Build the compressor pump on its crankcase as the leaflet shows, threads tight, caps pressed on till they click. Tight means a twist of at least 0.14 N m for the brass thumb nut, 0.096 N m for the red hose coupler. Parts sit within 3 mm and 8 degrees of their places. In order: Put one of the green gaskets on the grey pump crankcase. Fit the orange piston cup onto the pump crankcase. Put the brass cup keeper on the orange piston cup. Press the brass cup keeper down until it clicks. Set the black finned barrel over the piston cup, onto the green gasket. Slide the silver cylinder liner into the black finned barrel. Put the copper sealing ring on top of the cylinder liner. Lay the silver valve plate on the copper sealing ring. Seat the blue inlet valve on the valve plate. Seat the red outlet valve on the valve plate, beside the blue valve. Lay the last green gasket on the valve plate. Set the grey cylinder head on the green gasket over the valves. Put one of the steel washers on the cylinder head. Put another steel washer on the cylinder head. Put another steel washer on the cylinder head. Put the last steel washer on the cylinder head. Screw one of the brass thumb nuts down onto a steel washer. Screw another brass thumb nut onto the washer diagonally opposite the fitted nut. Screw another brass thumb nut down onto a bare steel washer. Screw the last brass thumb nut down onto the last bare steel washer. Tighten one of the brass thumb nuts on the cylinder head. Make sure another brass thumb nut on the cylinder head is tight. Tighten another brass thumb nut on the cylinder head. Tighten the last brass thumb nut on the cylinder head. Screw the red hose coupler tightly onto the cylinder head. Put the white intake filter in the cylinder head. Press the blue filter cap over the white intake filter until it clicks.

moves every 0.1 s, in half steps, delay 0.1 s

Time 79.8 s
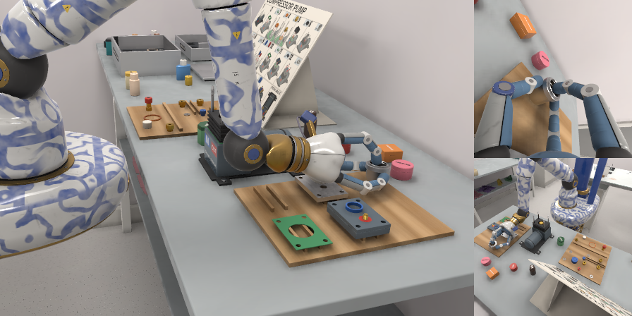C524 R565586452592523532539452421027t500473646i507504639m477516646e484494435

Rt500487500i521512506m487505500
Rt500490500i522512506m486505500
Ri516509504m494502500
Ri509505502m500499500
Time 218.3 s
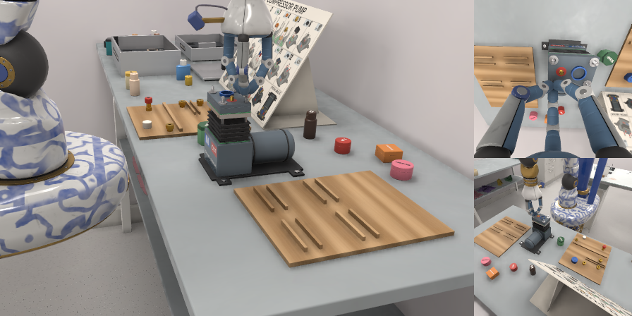C524 R505555463500600499513501599001t500493646i507504647m492504647e434460440

R501502497
R503502497
R504502498
R504502500
R505502502
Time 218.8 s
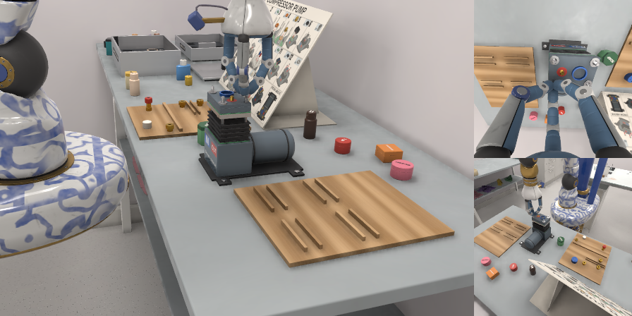C524 R506555462500600500513500599001t500493646i507504647m492504647e434460440

R503504503
hold
Rt500506497i491495495m509495495
R500498500
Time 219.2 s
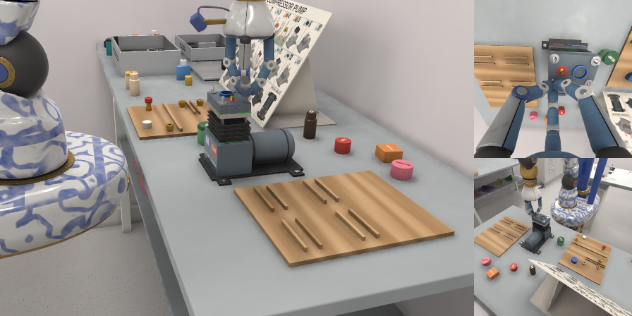C524 R506556463500600499513501599001t500493646i507504647m492504647e435460440

hold
hold
R500502500
R500506500
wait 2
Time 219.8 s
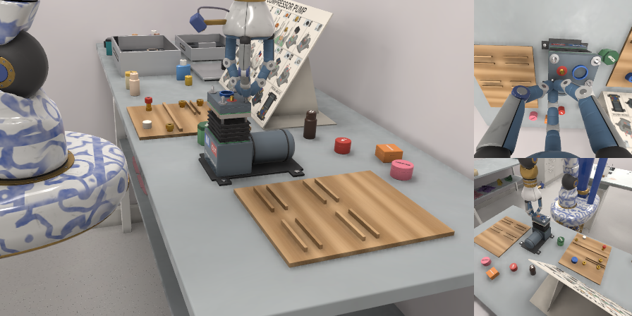C524 R506556463500600500513500599001t500493646i507504647m492504647e435460440

hold
Rt500503498i494497496m506497496
Rt500494499i503502498m497502498
Rt500487500i510506499m490506499
Rt500486500i512507500m488507500
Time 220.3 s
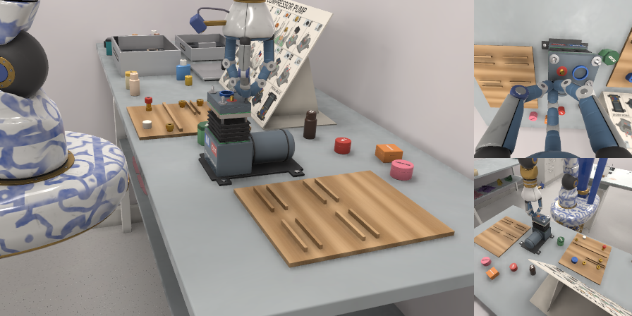C524 R506557463500600500513500599003t500490646i508505646m492505645e435460440

Rt500490501
Ri505503501m495503501
hold
hold
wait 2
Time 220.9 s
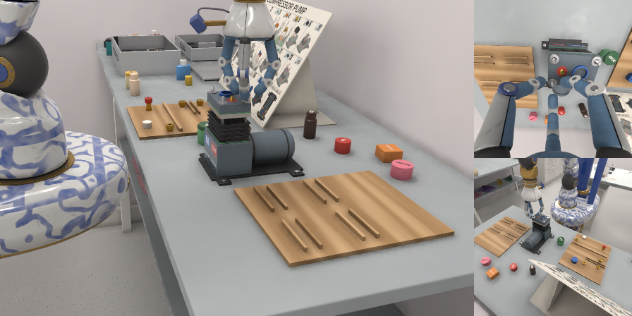C524 R506557463500600500513500599028t500478647i519511647m481511646e435460440

hold
R500498500
R498482501
R495462504
R475464527500482500500
R452478555501462502500
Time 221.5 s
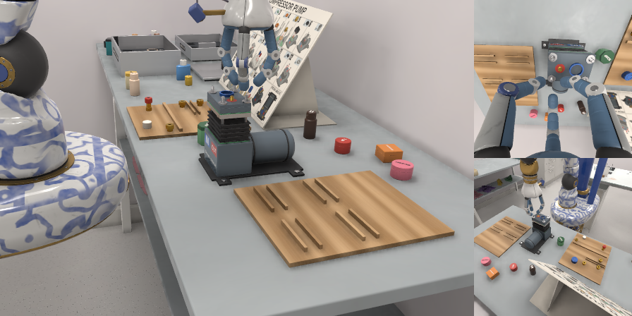C524 R505551464500600500511500599028t500478647i519511647m481511646e433460440

R436492573501450502500
R431502580500446500500
R431514580500446500500
R434528576501446502500
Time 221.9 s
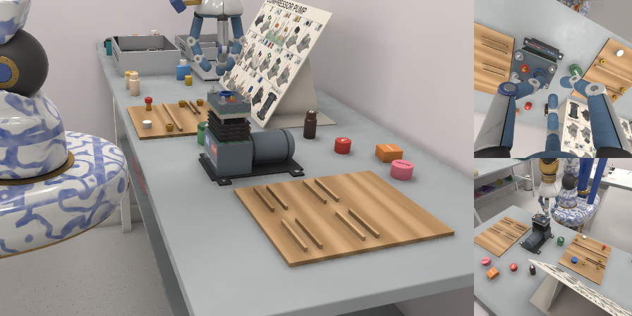C524 R493550478500600500478500598028t500478647i519511647m481511646e426459441

R438544572501450502500
R442556566500456500500
R445566562502460499500
R449572561503462501500
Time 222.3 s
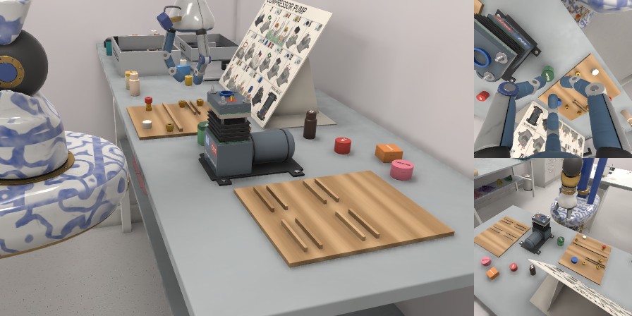C524 R477561496500600499440501580028t500478647i519511647m481511646e426459444

R453570556501464502500
R455564551501466502500
R464550541503472501500
R474536529502480499500
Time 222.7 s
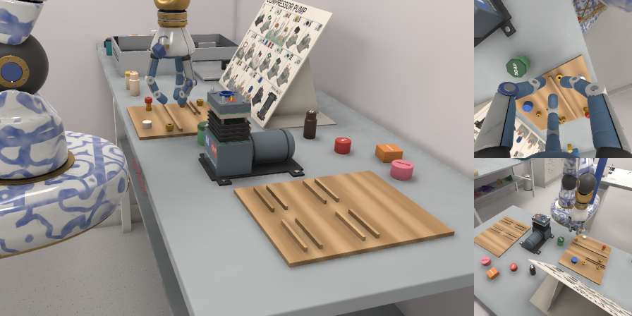C524 R466576507499600499421500561028t500478647i519511647m481511646e435462451

R485520516502490499500
hold
hold
hold
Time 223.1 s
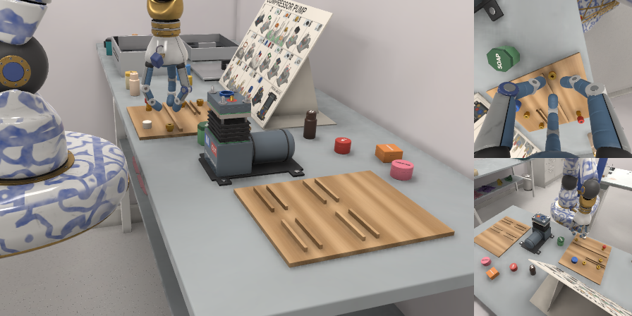C524 R463580510500600500417500555028t500478647i519511647m481511646e438463455

R500500500500500500500
hold
R502504499
R503518501
R503530501
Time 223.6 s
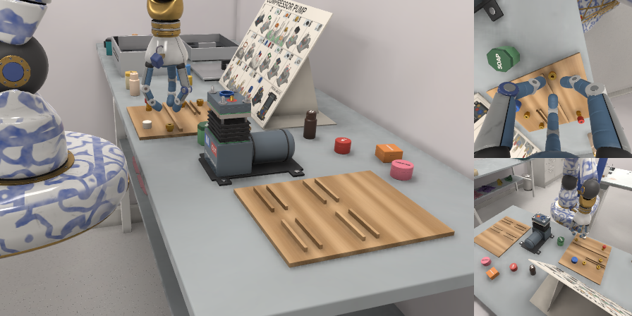C524 R463580510500600500417500555028t500478647i519511647m481511646e438463455

R500536500
R500538500
R500532500
R499524498
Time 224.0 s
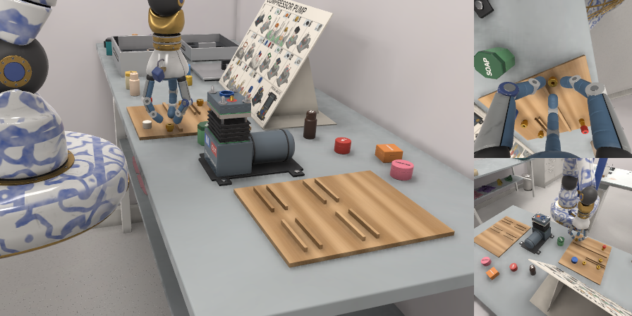C524 R464588510500600500417500555028t500478647i519511647m481511646e443466458

hold
R500502500
hold
hold
Rt500505500i496498500m503498500
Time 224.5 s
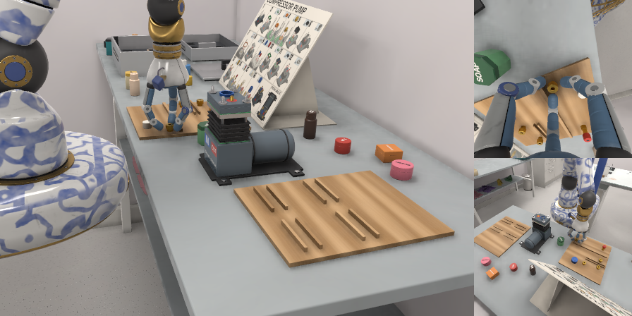C524 R464591510500600500417500555028t500478647i519511647m481511646e445467460

Ri496497500m504498500
Rt500505500i496497500m504498500
Rt500505500i496497500m504498500
Rt500505500i495498500m504498500
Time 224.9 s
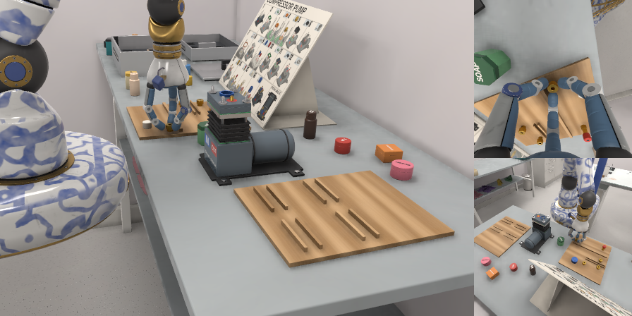C524 R464591510500600500417500555020t500483647i516509647m484509646e445467460

Rt500505500i495498500m504497500
Rt500501500i499500500m501499500
Rt500504498i495496497m506496497
Rt500508495i490493493m511494493
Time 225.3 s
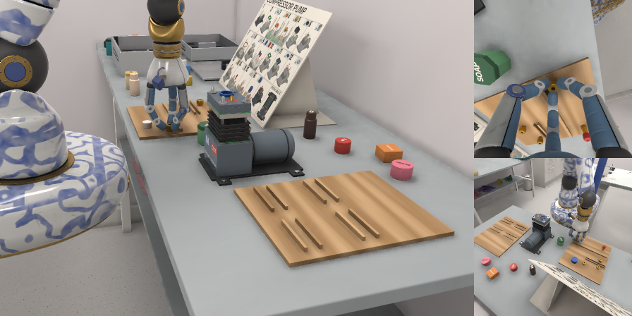C524 R464591510500600500417500555015t500486647i513508648m486508647e445467460

Rt500511494i486491491m514492491
Rm513492492
Ri487493493
Rm511493494
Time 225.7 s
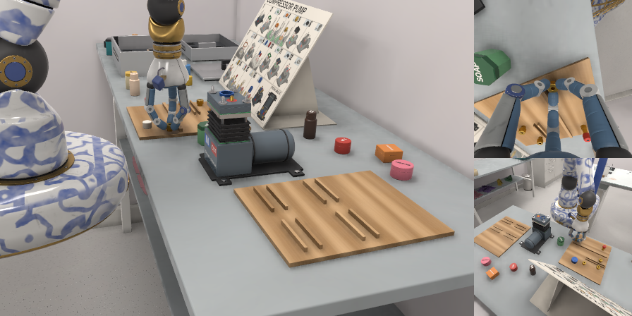C524 R464591510500600500417500555012t500486646i512507646m488508646e445467460

hold
hold
R500478500
R503454497500498500500
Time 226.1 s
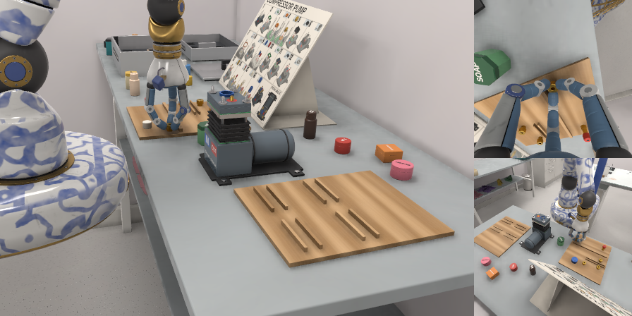C524 R464591510500600500417500555012t500486646i512507646m487508646e445467460

R511436482500490500500i488492493
R524428465500482500500
R536430449498474501500
R544434438498468501500
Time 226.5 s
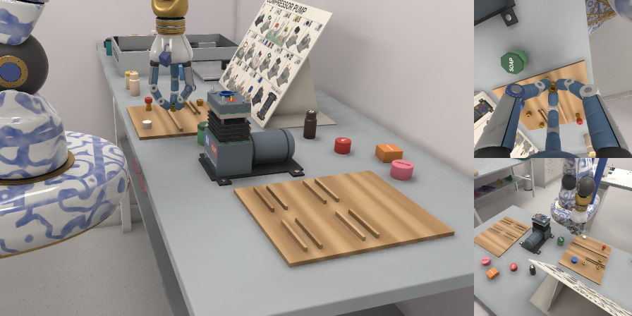C524 R467578507500600501413500549012t500486646i512507646m487508646e437462452

R547436435498466501500
R547436435498464501500
R549438434498464501500
R549442434499464498500
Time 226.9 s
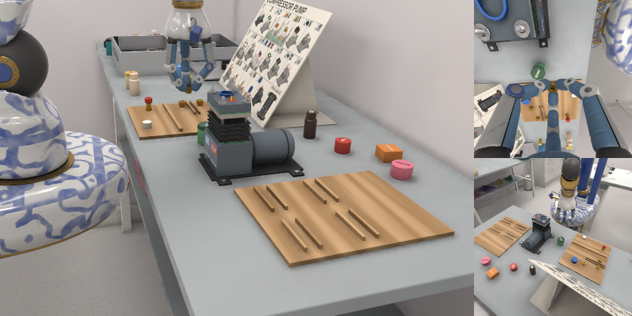C524 R478562491499600500402499522012t500486646i512507646m487508646e427459444

R544450436497466499500i489491493m511492494
R541458444498470501500
R533468456498476501500
R521478469497484499500
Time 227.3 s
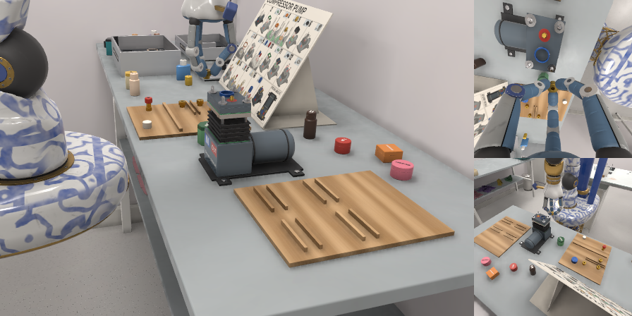C524 R488551478499600500400499498012t500486646i512506646m487507646e422458441

R510490484499492498500
hold
hold
R498500501498500501500
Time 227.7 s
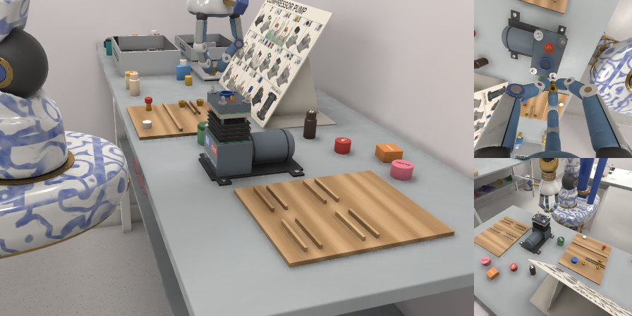C524 R490549475500600500400500492012t500486646i512506646m487507646e422458440

hold
hold
hold
R502504499
R502508499
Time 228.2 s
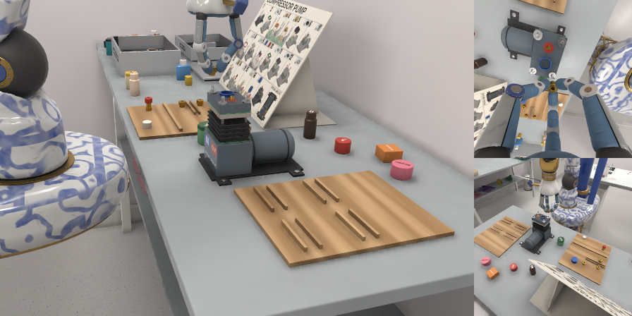C524 R490549475500600499400499492012t500486646i512506646m487507646e422458440

R500510500
R500510500
R500510500
R502508499
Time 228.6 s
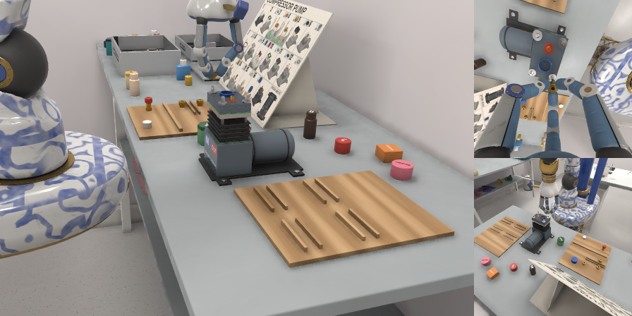C524 R490551475499600499400499492012t500486646i512506646m487507646e423458440

R502508499
R500510500
R500508500
R500506500
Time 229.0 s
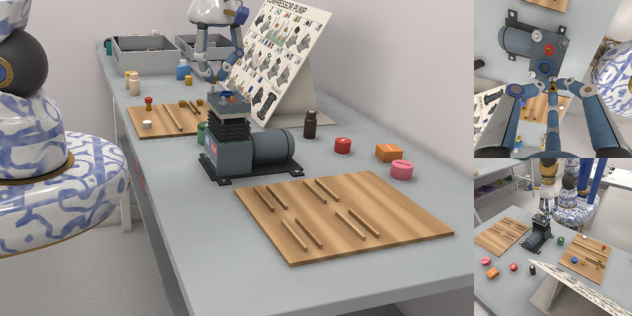C524 R490553475500600499400499492012t500486646i512506646m487507646e424458440

R500508500
R500510500t500512494
R500508500
R500508500
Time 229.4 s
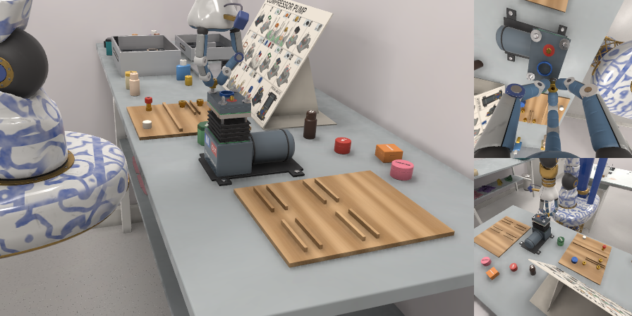C524 R490556475499600499400499492012t500486646i512506646m487507646e425459441

hold
hold
R500500500
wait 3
Rt500511494m510491493
hold
R500500500500510500500
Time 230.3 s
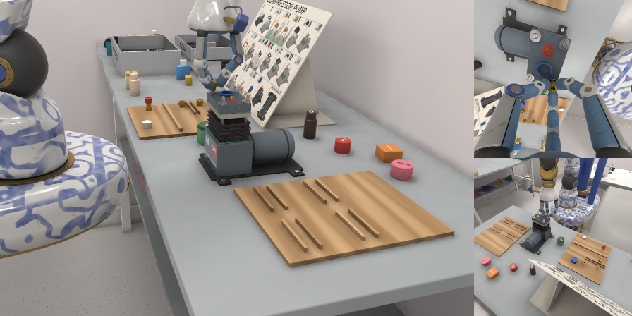C524 R490556475500600499400499492012t500486646i512506646m487507646e425459441

R500500500500528500500
R500500500500556500500
R500500500500586500500
R500500500500604500500
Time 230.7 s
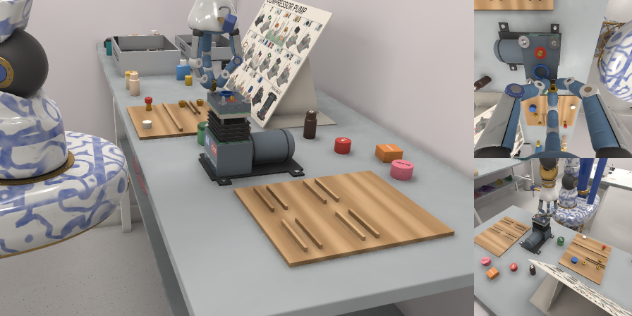C524 R490556475499600499403500524012t500486646i512506646m487507646e425459441

R500500500500608500500
R502500499500608500500
R502500499500608500500
R500500500499610498500
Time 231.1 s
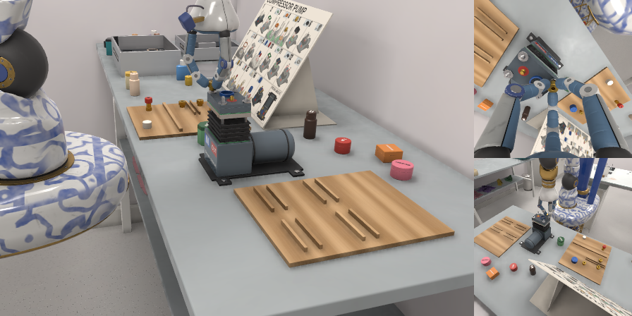C524 R490556475499600499452500588012t500486646i513506646m487507645e426459441

R500500500499610498500i487493493m510492495
R500500500502608499500
R500500500502608499500
R503500501500610500500
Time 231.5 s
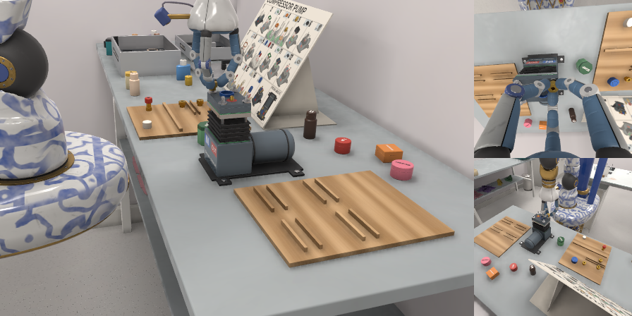C524 R490556475500600499533501594012t500486646i512506646m487507646e425459441

R503500501500610500500
R500500500500608500500
R500500500500608500500
R502500499502608499500
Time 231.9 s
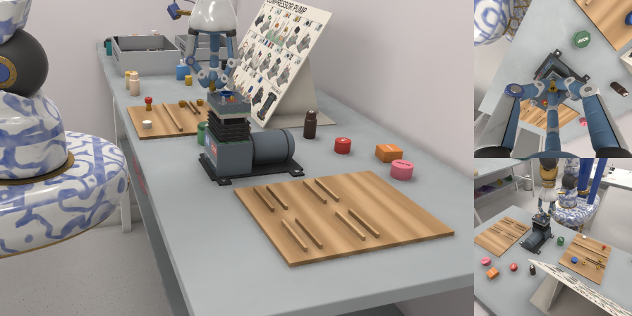C524 R490556475499600499592501538012t500486646i512506646m487507646e426459441

R502500499501608497500
R500500500499610498500
R500500500500610500500
R502500499502608499500
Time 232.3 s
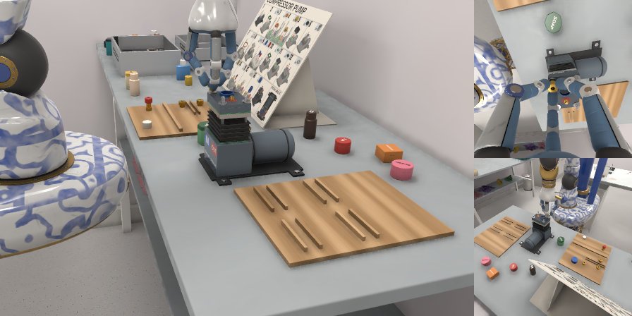C524 R490556475500600499594500467012t500486646i512506646m487507646e425459441

R502500499502608499500
R500500500500610500500
R502500499500610500500
R502500499500608500500
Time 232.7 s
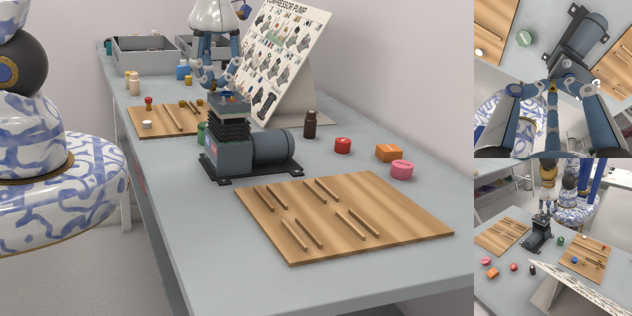C524 R490556475499600499528499404012t500486646i512506646m487507646e426459441

R500500500500608500500i488493493m511493493
R500500500499610498500
R500500500499610498500
R500500500500584500500
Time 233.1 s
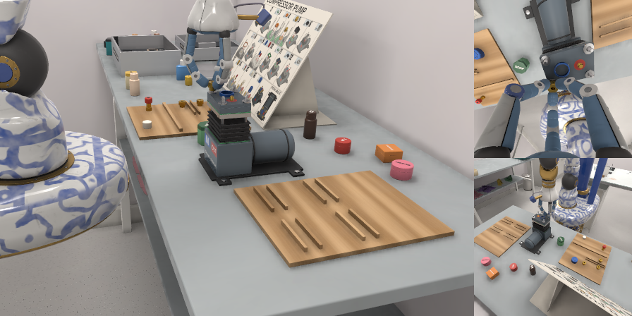C524 R490556475500600499448499415012t500486646i512506646m487507646e426459441

R502500499500538500500
hold
R500500500
R500500500500500500500
hold
R500500500500498500500t500506498i494496497m506496497
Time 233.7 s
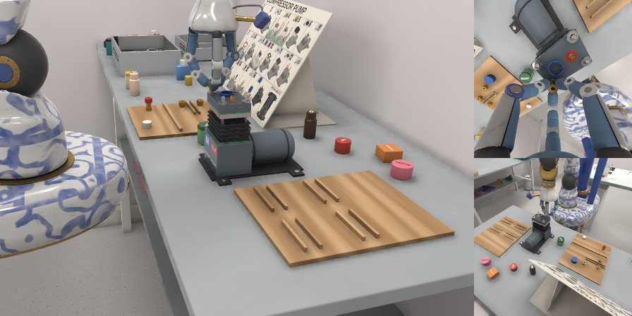C524 R490557475500600499426499432012t500486646i512506646m487507646e426459441

R500500500500492500500t500501500i499500500m500500501
R500500500500486500500t500499500i501500500m499500500
R500502500500480500500t500498500i501501500m499501500
R500502500500456500500t500498499i502501499m498501499
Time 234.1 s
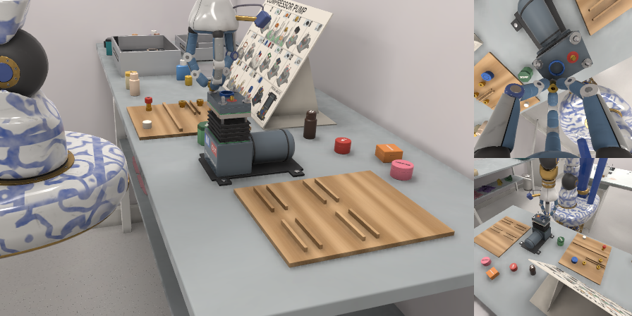C524 R490556475500600499432499427015t500485647i513507647m486508647e425459441

R500500500500420500500t500498499
R500500500500396500500
R500500500500388500500t500499500i502501500
R500500500500388500500t500499501
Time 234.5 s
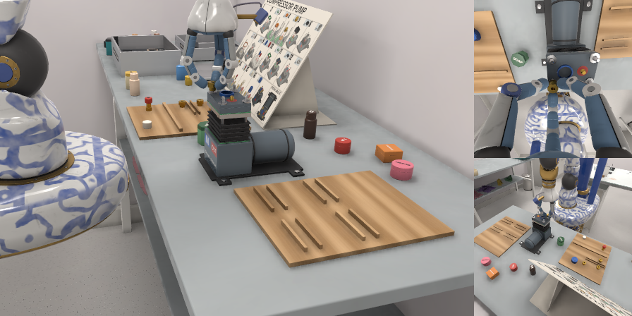C524 R490557475500600499489499401019t500483646i515508646m484509646e425459441

R500500500499388503500t500498501m500501501
R499500498499388503500i501501501
R502500499500386500500m500501501
R500498500500386500500
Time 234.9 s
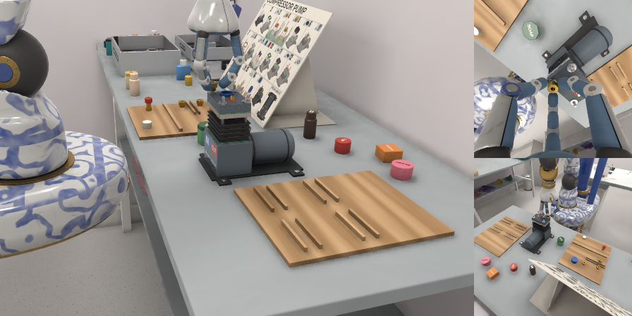C524 R490557475499600499560500420022t500481646i516509646m484510646e426459441

R500498500500388500500
R500500500500388500500
R500500500500386500500
R500500500498386501500
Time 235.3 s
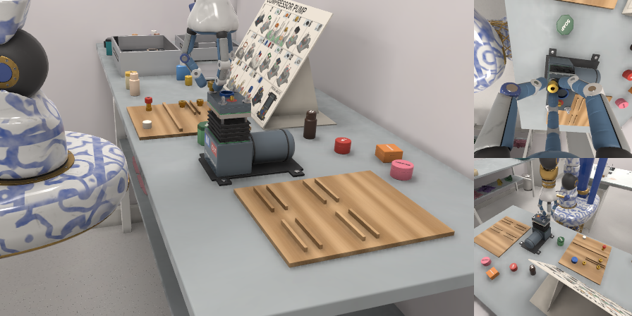C524 R490557475500600499600500505023t500481647i517510647m484510647e425459441

R500500500498388501500
R500500500499388503500
R500500500501388502500
R500500500500386500500
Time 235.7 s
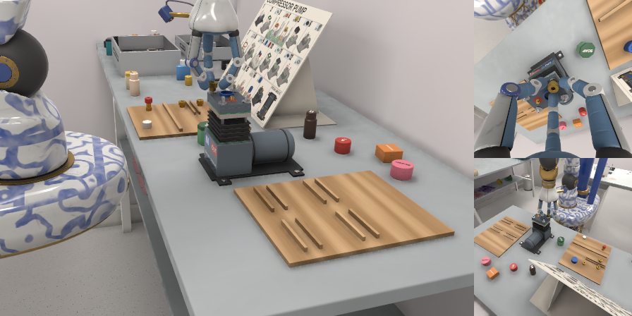C524 R490557475500600499569501573023t500481647i517510647m484510647e426459441

R500500500500386500500
R500500500500388500500
R500500500500388500500
R500498500498386501500
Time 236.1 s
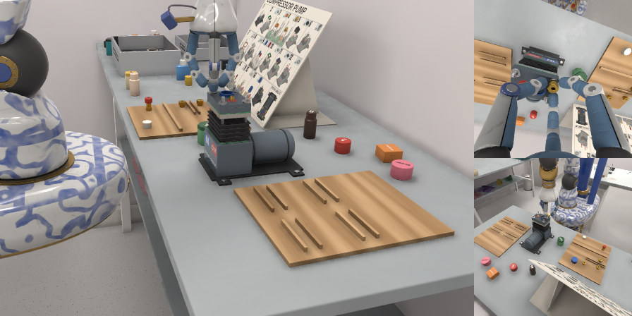C524 R490557475500600500478500598023t500481647i517510647m484510647e426459441

R500498500498388501500
R500500500500388500500
R499500498500386500500
R499500498500386500500
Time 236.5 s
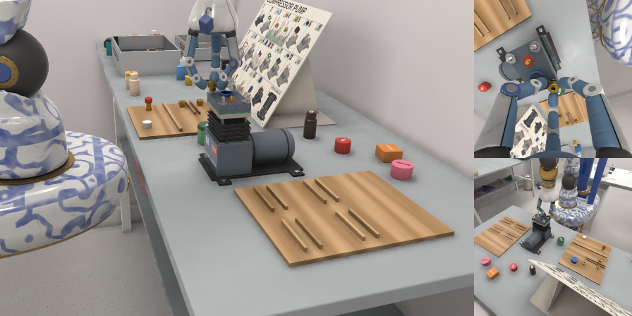C524 R490557475499600499411500546023t500481647i517510647m484510647e426459441

R500500500500388500500
R500500500500414500500
R500498500500460500500
R500498500500490500500
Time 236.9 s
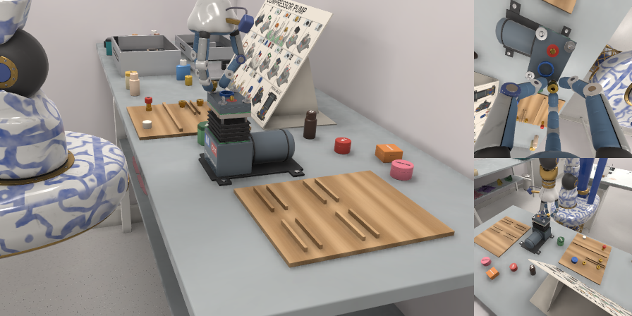C524 R490557475500600499403499477023t500481647i517510647m484510647e426459441

R500500500
hold
R500500500500502500500t500505500i495497500m505497500
R500500500500506500500
R500500500500514500500t500505500i495497500m505497500
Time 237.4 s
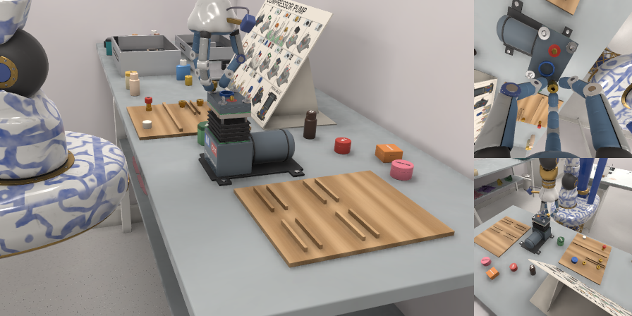C524 R490557475500600499403499476021t500482647i516509647m484510647e426459441

R500500500500522500500t500505500i495497500
R500500500500544500500t500504498i493496496m506496496
R500500500500582500500t500509495i487493492m512492492
R500500500500606500500t500513492i482491488m517489488
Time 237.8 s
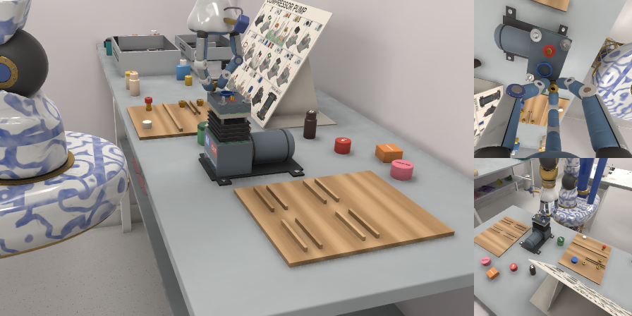C524 R490557475500600499400499491014t500485647i513507648m487509648e426459441

R500498500500612500500m516489490
R500498500499612498500t500512494i484492490m515489491
R500498500499614498500m514489491
R500498500502614499500
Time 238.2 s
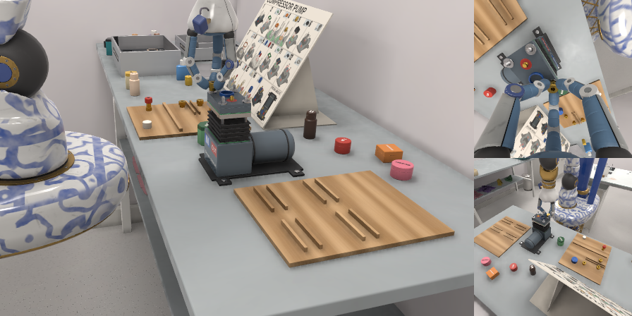C524 R490557475500600499430501572012t500486646i512507646m489508646e426459441

R502498499502612499500
R501498497500612500500
R499498498500614500500
R499498498500614500500
